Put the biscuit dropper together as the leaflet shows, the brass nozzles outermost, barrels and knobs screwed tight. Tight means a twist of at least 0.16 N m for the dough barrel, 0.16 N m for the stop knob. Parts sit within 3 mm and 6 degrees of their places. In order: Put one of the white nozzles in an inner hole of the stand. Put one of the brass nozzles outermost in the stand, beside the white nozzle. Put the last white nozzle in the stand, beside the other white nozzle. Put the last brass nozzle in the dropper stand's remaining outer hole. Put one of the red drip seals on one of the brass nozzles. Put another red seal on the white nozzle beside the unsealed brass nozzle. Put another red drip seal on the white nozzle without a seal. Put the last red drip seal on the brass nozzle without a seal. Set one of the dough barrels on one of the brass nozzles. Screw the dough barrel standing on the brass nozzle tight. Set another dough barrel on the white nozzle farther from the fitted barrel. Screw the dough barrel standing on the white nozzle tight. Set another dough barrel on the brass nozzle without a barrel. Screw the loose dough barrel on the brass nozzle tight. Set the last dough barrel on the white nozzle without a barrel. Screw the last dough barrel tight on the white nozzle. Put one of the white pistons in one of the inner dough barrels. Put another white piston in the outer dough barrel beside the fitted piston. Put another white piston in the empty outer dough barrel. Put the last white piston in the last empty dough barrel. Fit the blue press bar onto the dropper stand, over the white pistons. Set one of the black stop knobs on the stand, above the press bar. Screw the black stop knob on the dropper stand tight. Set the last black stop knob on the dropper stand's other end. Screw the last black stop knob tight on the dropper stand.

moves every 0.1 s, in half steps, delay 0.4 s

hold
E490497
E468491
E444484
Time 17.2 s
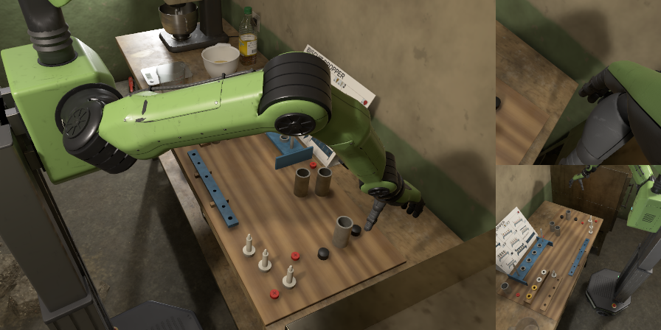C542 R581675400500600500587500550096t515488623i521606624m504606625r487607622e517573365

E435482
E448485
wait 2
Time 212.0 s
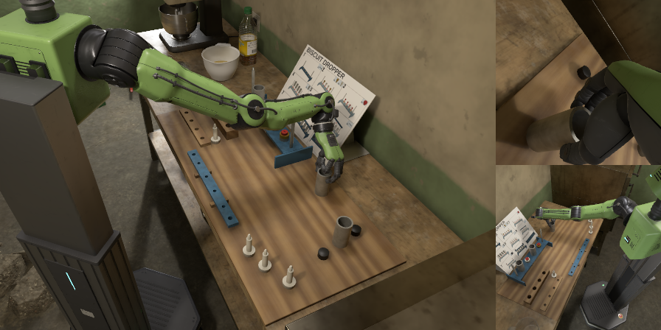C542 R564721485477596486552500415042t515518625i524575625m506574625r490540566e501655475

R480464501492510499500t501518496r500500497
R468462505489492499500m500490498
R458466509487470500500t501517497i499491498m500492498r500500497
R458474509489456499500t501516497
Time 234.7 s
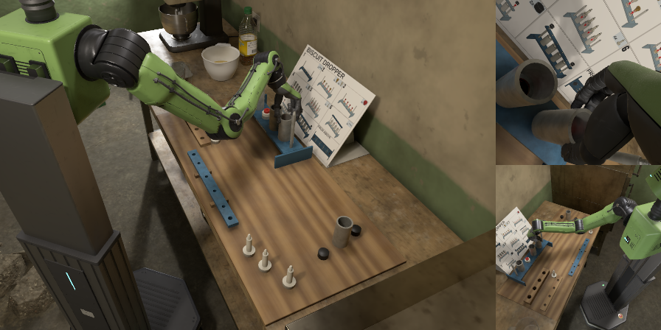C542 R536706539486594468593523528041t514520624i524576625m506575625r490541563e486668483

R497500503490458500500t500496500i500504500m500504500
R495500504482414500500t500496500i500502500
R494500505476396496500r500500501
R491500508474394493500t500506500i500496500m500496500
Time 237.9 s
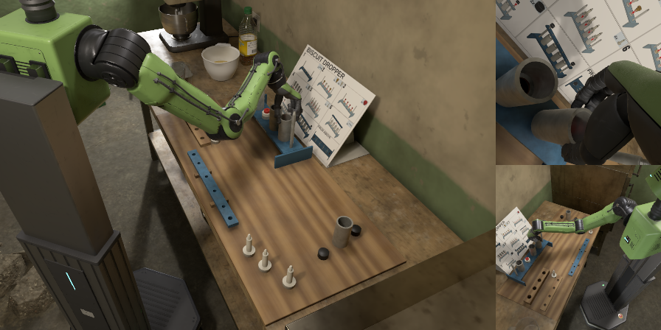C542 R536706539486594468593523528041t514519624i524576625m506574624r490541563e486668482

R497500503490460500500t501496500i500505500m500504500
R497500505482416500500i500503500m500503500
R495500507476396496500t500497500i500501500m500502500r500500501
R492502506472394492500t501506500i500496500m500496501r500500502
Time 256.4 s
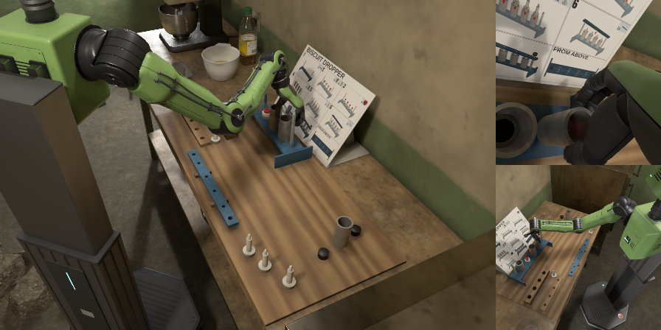C542 R536707539476596488596522484043t510518624i525576626m507576625r490543556e487666484

Rt503496500i499502500r500497506
Rt503500500r500499506
Rm499500500r500500504
R498500501496476501500r500500503
R497500505486434501500
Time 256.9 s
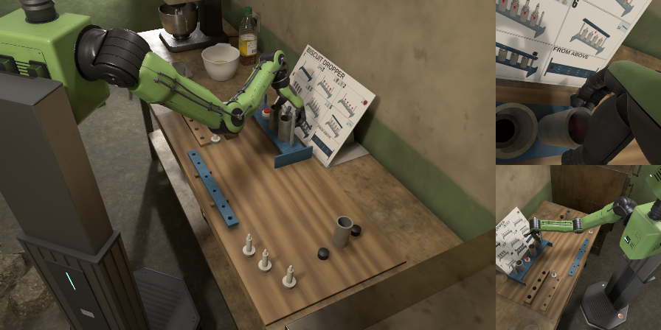C542 R536707539475596488596523484056t512511624i525582626m507582625r490541559e487666484

R495500507477404498500r500500501
R494500508475396495500
R489502506473396489500t501509500i500492500m500492500
R488502504472396484500t501505500i499498500m500498500
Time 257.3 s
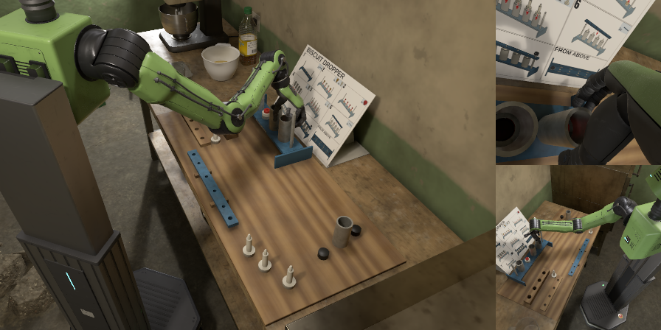C542 R536707539477596483597523496056t514511624i524582626m506582625r490540565e487667484

R490504503477418485500t501514498i499493499m500494499r500500498
R494502502488460492500t500504500i500499500m500496500r500500501
Rt500498500i501500500r500500501
Rt499503500i500497500m500499500r500500501
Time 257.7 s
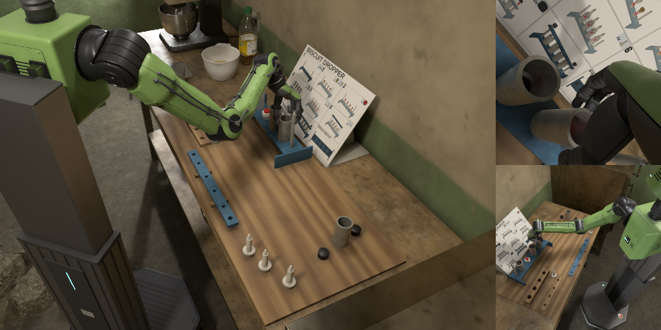C542 R536707539501591459581523554053t515513624i524580626m506580625r490540566e485670480

Rt500516497i499491499m500495498r500500498
Rt502528493i498486498m500490497r500500497
R500500500503504500500t503531491i499485497m500488496r500500497
R503498500508528506500t503531491i499483497m500486497r500500497
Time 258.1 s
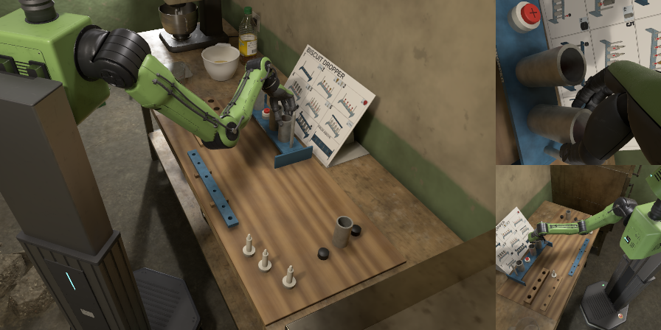C542 R536707539525585454557525578045t516517624i524579625m506575625r490540566e483673476

R506498501513554513500r500500497
R507498499517568514500r500500497
R507496496519572510500t507531491i498485497r500500497
R506498495518574509500t509529492i498487497m499488497r500501497
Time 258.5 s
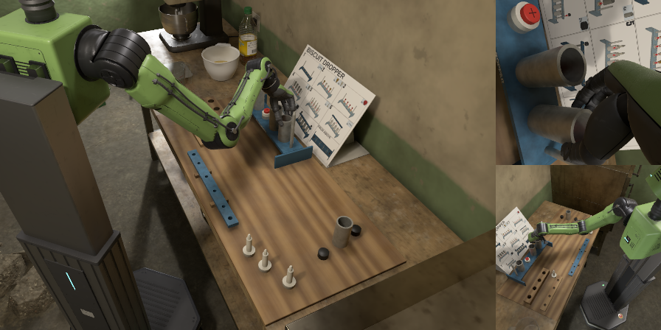C542 R536707539524586454558525577040t515520624i523577625m506574624r490540563e483673476

R506496495516570507500t513527493i497489498m499488497
R503496495508544504500t516525494i497492498m499489497r500501498
R504498492501518502500t514523495i497494499m499489498r500501498
R502498490498506501500t515522495
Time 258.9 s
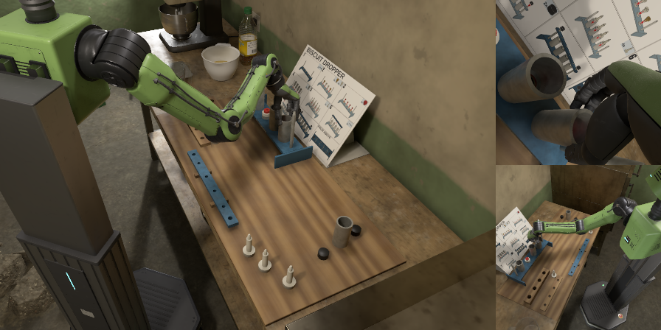C542 R536707539497592461585523548040t508520624i525574625m507574625r490540560e485670481

R502498493m499489497r500501499
R502500493498508501500t514523495i497492499
R502500493504524502500t514524494m499488497r500501500
R504498492507544502500t515525493i497491498
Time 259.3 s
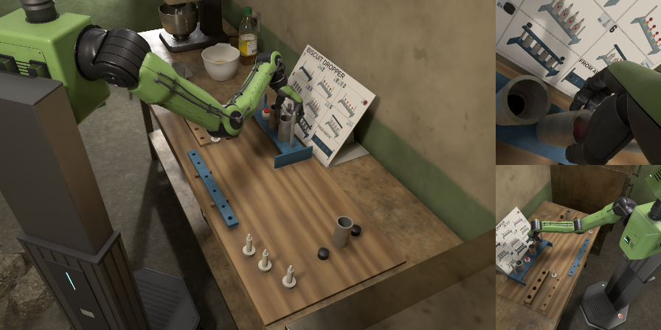C542 R536707540484595473595522521040t510520624i525573625m506576625r490542556e486668483

R504498489508554501500t513525493
R503500485508552501500t503521494m500486496
R500500484504534499500t496516496i498492499m500485496
Rt495516496
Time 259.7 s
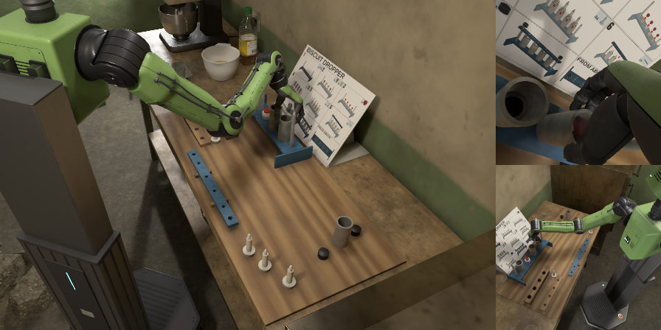C542 R536707540482595475596522515040t513520624i525574625m506576625r490543556e486667483

hold
R497500487t495516496i499496499m499488497
Rt495515496i499497499m499489497
Rt495511497i500498499m499492498
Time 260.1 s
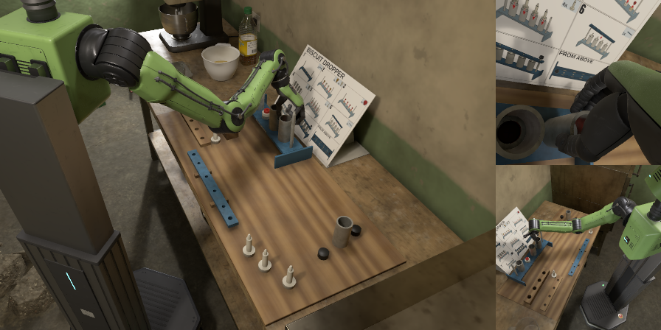C542 R537707541476597489596522486033t524525624i523571625m507575625r490543556e487666485

Rt499504499i500499500m500497499
Rt500499500i500500501m500501500
R498500488498502501500t500498500i499502500m500502500
Rt498498500i499502500m500503500
R497500497t497497500i499503500m500504500
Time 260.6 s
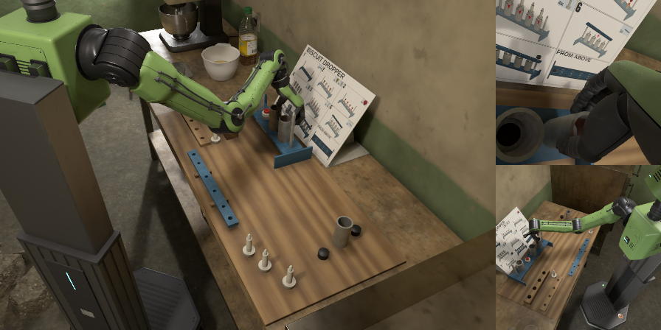C542 R537707540476596489596522485034t524524624i524571625m507575625r490543556e487666485

Rt493490500i500508500m499507500r500498504
Rt490489500i500509500m499504500r500499505
R498500501t491492500r500499505
Rt496498500i500501500r500499505
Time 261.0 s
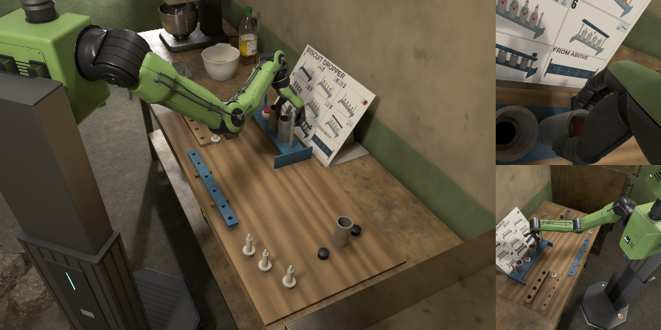C542 R537707539476596489596522484041t526520624i523575625m507578625r490543556e487666484

R498500501498492501500t499501500r500499505
R498500504490456500500r500499504
R497500505482416500500t500501500
R494502505476398496500
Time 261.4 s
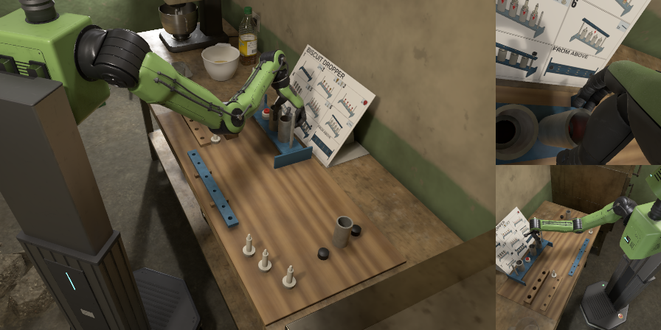C542 R536707539475596489596523484058t515510624i523584625m506583625r490542561e487666484

R492502506474398493500t500505500i501496500m500496500
R489502506473398489500t500506500i501493500m500493500
R488502504473404483500t500509500i500496500m500497500r500500499
R493502501484440487500t500502500i500497500m500498500r499500500
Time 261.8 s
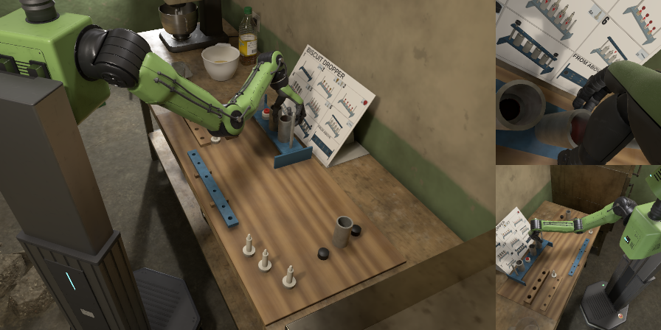C542 R536707539484594471595523522057t515511624i523582625m506583625r490540566e486667483

R498500501496484495500t500498500i500495500m500496500r500500501
R504500502508526506500i500499500r500500501
R506500501516556513500m500496501
R506498498519568513500m500496501
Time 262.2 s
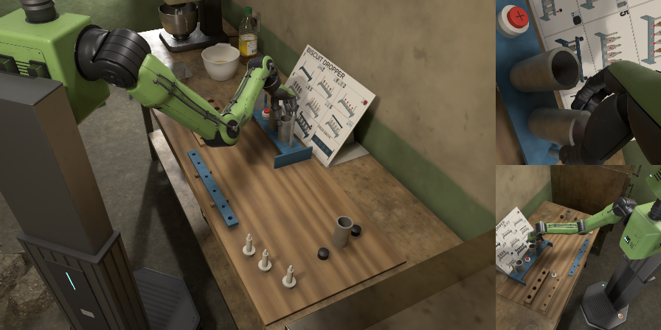C542 R536707539521586454561525575046t516517624i524577625m506578625r490540566e483672478

R507498496517570512500t500508499i499496499m500498499r500500499
R506498495518572509500t501520497i499490498m500492497r500500497
R505498493517568505500t502530493i499485497m499487495
R503498495510542502500t504530492i499486497m499485495r500500497
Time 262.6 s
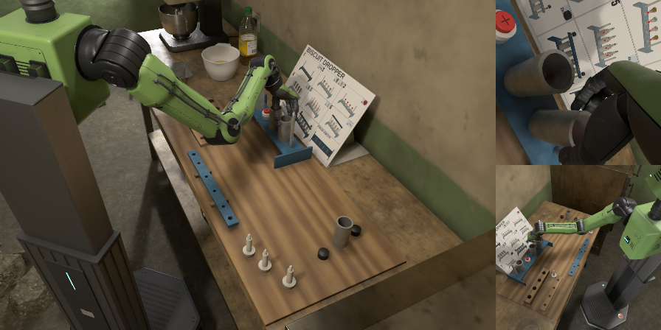C542 R536707539502591458580523556046t515514624i524576625m506573626r490540566e485670480

R502498496503516500500t508532492i498485497m499483495r500500497
Rt511532491r500500497
Rr500500497
R499498496500508500500t512529493i497488498m499485496r500501497
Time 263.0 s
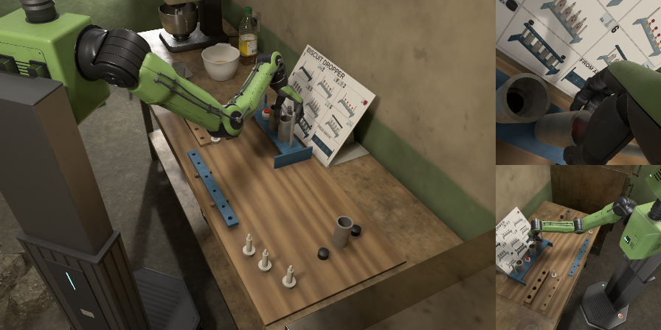C542 R536707539483595472595523519040t509518624i525572625m506573625r490540563e486668483

R502498493508542501500t512527494i497489498m499486496r500501497
R504498492514574501500t512525494m499486496
R502498496511558501500t514523495m499488497r500501498
R498498501t517521496i497490498m499490498
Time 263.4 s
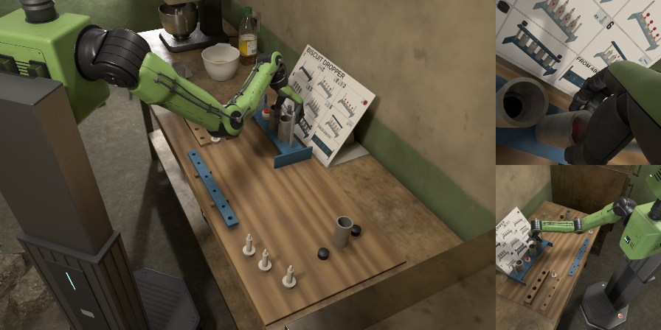C542 R536707539483595473596522518039t510518624i525572625m506573625r490540560e486668483

Rt518519497i496490498r500501499
Rt517518497m500491498r500501499
R498498504t512513498i497493498m500494498
Rt501505499i500498499m500498499
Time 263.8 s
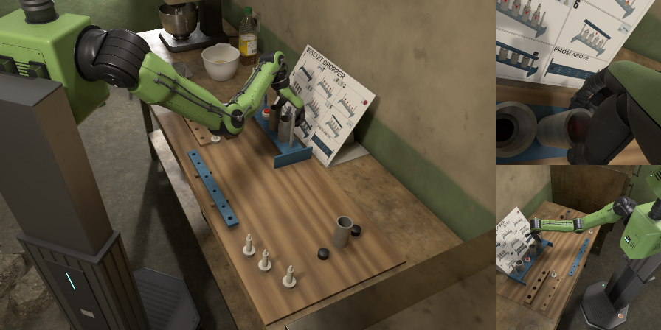C542 R536707538476596488597522486039t507519624i526572625m505572625r490542557e487667484

Rt492500499i501501500m501500500r500499501
Rt493498499i501502500m500501500
Rt495497499i500503500m500502500
R500500500t498496500i500504500m500503500
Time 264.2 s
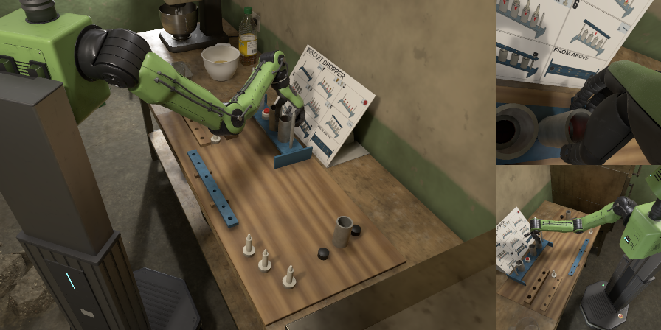C542 R536707539476596488596522485040t513518624i525573625m505573625r490543556e487666484

Rt503494500i499508500m501509499r500499504
Rt506496501i499506500m501508500r500499505
Rt506498501i499503500m501504500r500498506
Rt504500500i499501500r500499505
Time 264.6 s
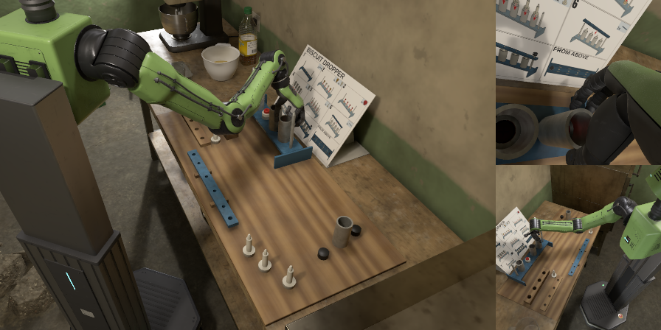C542 R536707539476596488596522484046t507515623i526576625m505576625r490542557e487666484

R498496501t502497500i499504500m500502500r500500504
R498478501500502500500t502497500
R498456501500504500500m500502500
R507434499502502496500
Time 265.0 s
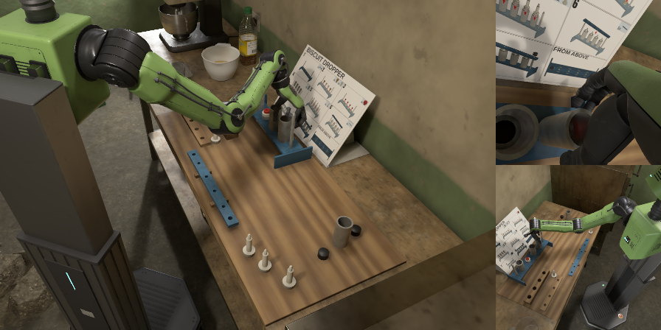C542 R536707539476596488596522484057t513511624i524582625m506583625r490540564e487666484

R519422498504498489500
R536428496511492478500
R549438494514488470500
R552450494513488471500
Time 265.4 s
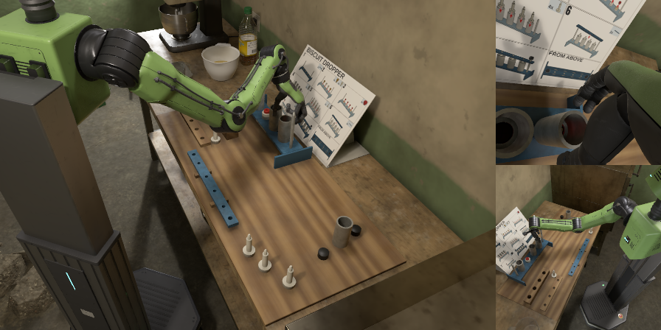C542 R537699539477597489596521483063t515508624i524586625m506585625r490540566e489664485

R546460496511494478500
R526480500505498488500
hold
R498500501
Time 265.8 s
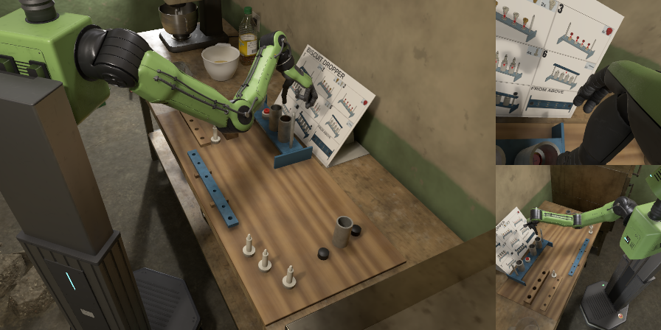C542 R546686538493600496599506490063t515508624i524586625m506585625r490540566e493662481

R498498501500500500500
R502500499
B500500493
R500500500 B500500481
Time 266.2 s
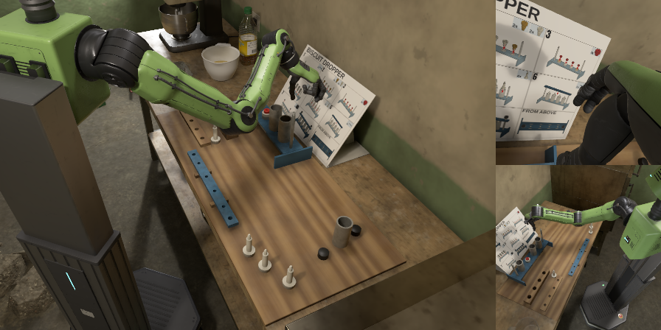C542 R551682538501600499600499492063t515508624i524586625m506585625r490540566e495661477

R499500498 B500500466
B500500453
R502500496 B500500442
B500500434
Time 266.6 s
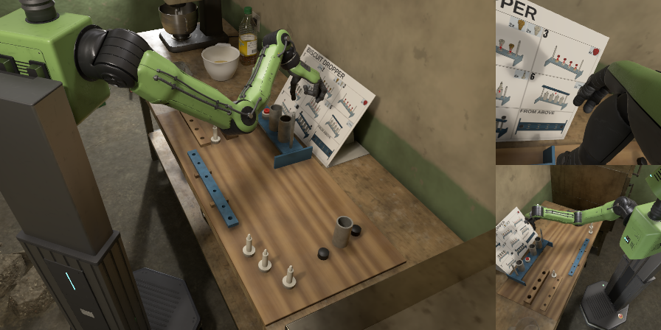C542 R552682536501600499600499491063t515508624i524586625m506585625r490540566e495661477

R500498497500500500500 B500500428
B500500425
B500500425
B500500428
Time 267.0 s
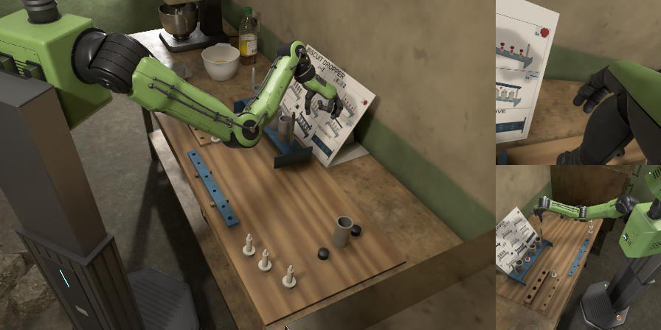C542 R564682506501600499596499474063t515508624i524586625m506585625r490540566e498661456

B500500433
R499500502 B500500441
B500500451
B500500463
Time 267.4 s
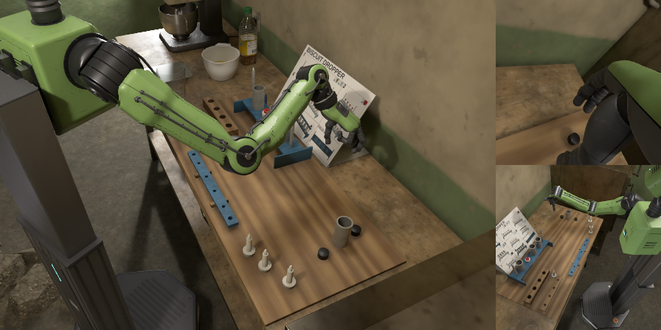C542 R571682465501600499588499453063t515508624i524586625m506585625r490540566e496661432

R499500502 B500500476
R499500504
hold
hold
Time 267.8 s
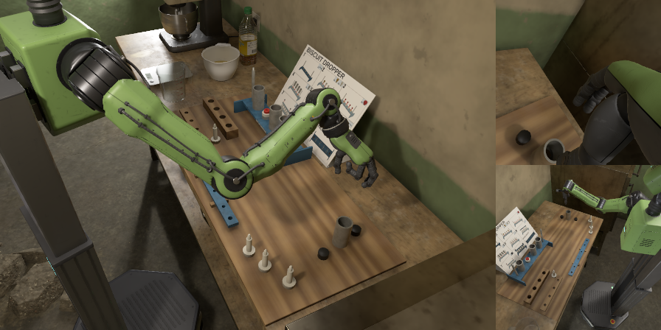C542 R570682439500600499581499441063t515508624i524586625m506585625r490540566e492661418

hold
R500498500
hold
hold
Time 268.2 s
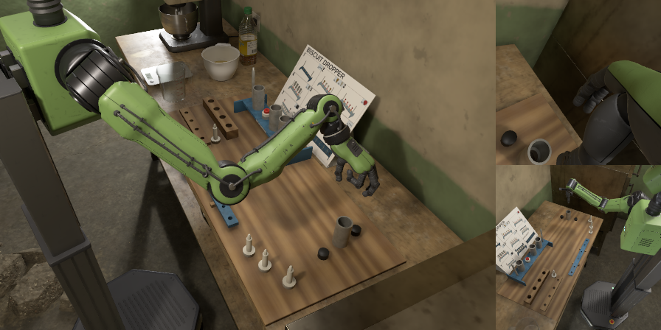C542 R570682435500600499579499439063t515508624i524586625m506585625r490540566e490661414

hold
R500524500
R499550497500498500500
R499576496500494500500
R500590494500492500500
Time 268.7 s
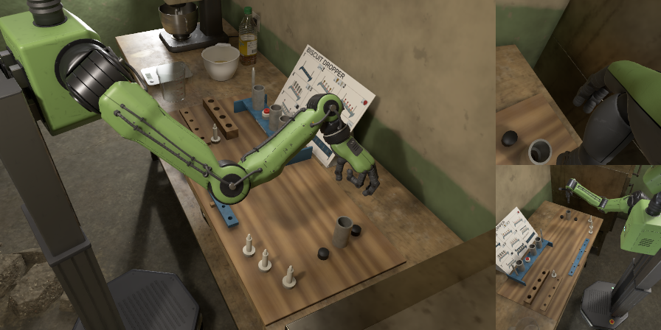C542 R570682435500600499579499439063t515508624i524586625m506585625r490540566e490661414

R500596494500490500500
R500592494501488498500
R499582496501488498500
R499570497502490501500
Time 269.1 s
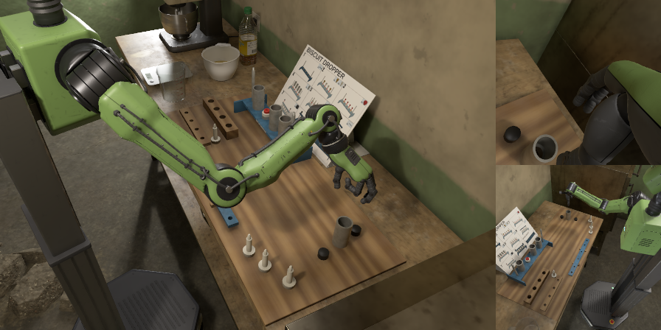C542 R570694434500600499581499441063t515508624i524586625m506585625r490540566e486665413

R498556499502490501500
R499542502500492500500
R500522500
R500506500501498498500
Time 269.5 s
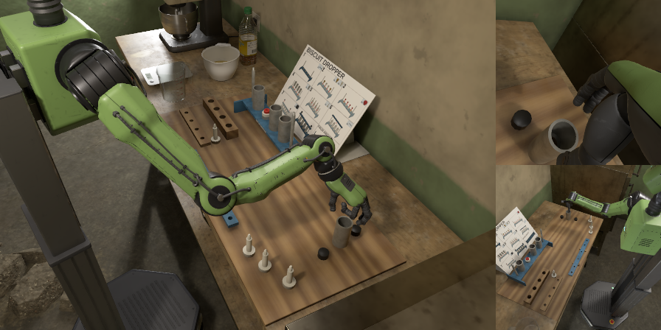C542 R570711433500600499585500447063t515508624i524586625m506585625r490540566e482669412

hold
R498498499500500500500
hold
R500500500
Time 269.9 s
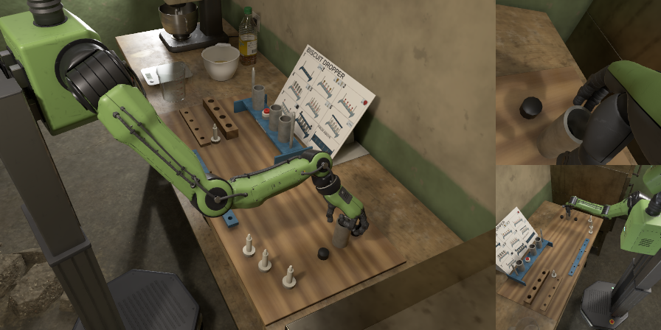C542 R570721433500600500588500452063t515508624i524586625m506585625r490540566e480671413

Rt500505500i500495500m500496500
Rt500513500i500487500m500488500
Ri500487500m500488500
Rt500502500i500499500m500499500
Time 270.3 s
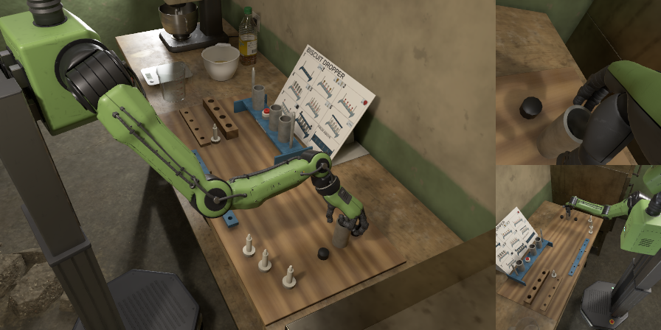C542 R570721433500600500588500452063t515508624i524586625m506585625r490540566e480671413

Rt500507499i499498500m500498499r500500499
Rt501515497i499494499m500495498r500500497
R500496500t501520496i499490499m500491498
R499476502500504500500t501517496i499490498m500492498r500500497
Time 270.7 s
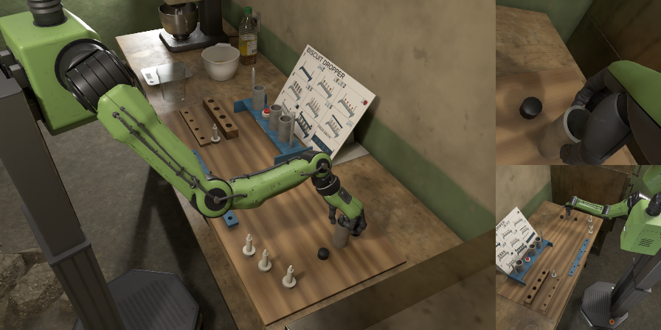C542 R570721433500600500588500452042t515518624i524575625m506575625r490540566e480671413

R499450502500508500500t502518496i499488498m500490498r500500497
R499424504498512499500
R498404508498514499500r500501497
R497390510500514500500
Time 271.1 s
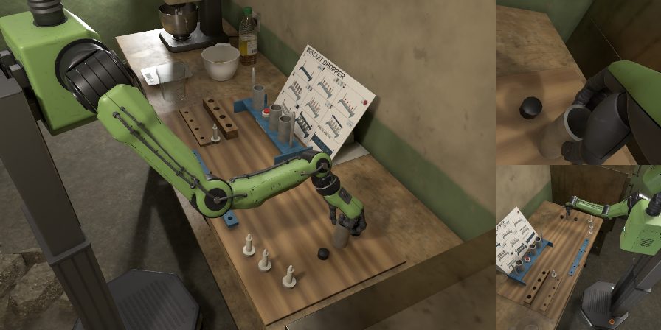C542 R570719433500600500587500451039t515521624i523575625m506575625r490540563e480670413

R498386508500512500500
R498392508499510502500t501517496i499490498m500492498r500501497
R498402506499506502500t501516497m500493498
R498414506500504500500i499491499r500501498
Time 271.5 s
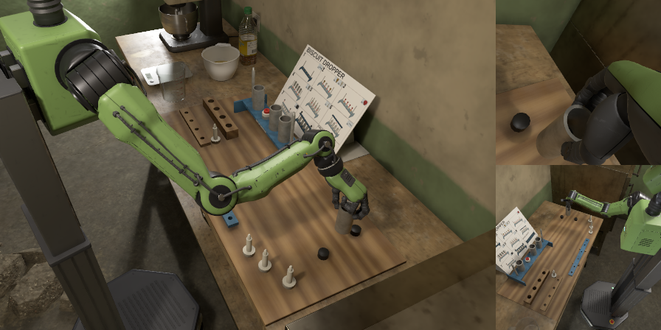C542 R570703434501600499583499444038t515521624i524575625m506574625r490541559e483668412

R496430505t501515497r500501499
R497460501
R500484500t501514497i499492498m500494498
R500498500
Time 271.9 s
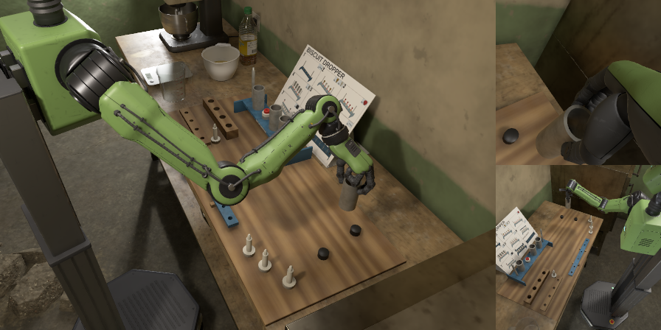C542 R569681435500600499579499439039t515521624i524575625m506574625r490542556e490661414

Rt501513498m500494499
Rt501514498
Rt501515497
Rm500494498 B500500503
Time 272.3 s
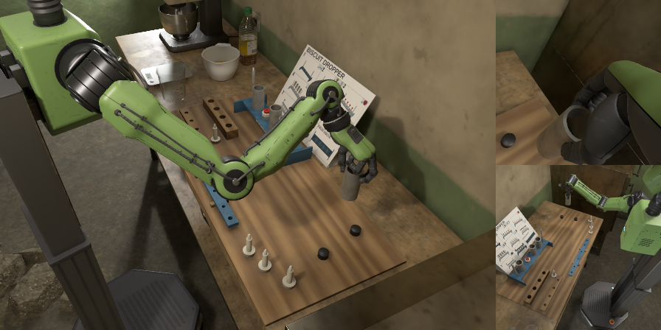C542 R569674436500600499579499438039t515520624i524575625m506574625r490543556e493658415

B500500510
Rt501514497 B500500522
B500500534
R499498504 B500500545
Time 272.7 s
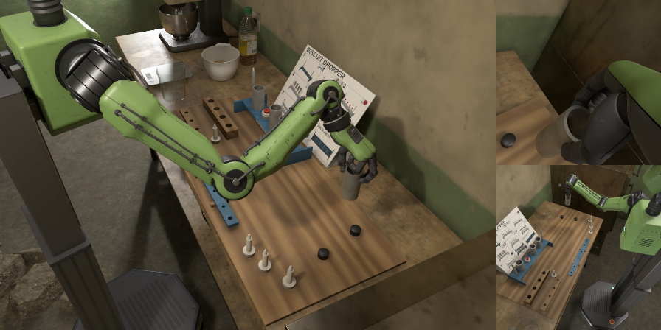C542 R569674436500600499579499439039t515520624i524574625m506574625r490543556e493658415

R498498506 B500500554
B500500562
B500500568
B500500573
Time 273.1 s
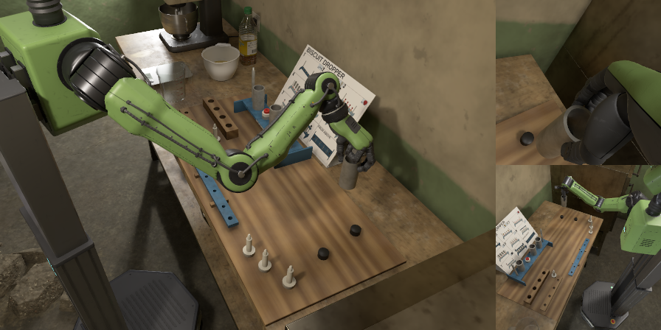C542 R570674453500600499584499446039t515520624i524574625m506574625r490543556e496658425

R499498502 B500500577
B500500579
R499498502500500500500 B500500579
B500500577
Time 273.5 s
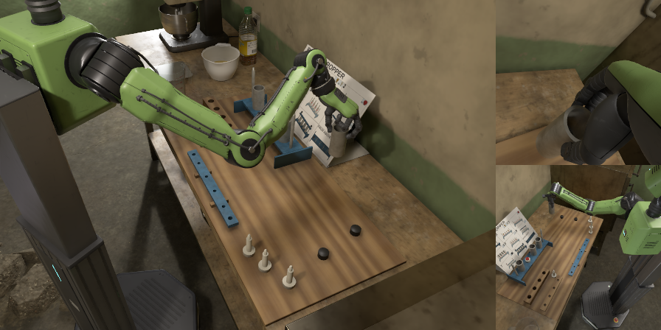C542 R566674490500600499593499464039t515520624i524574625m506574625r490543556e499658448

B500500573
B500500568
B500500561
B500500553
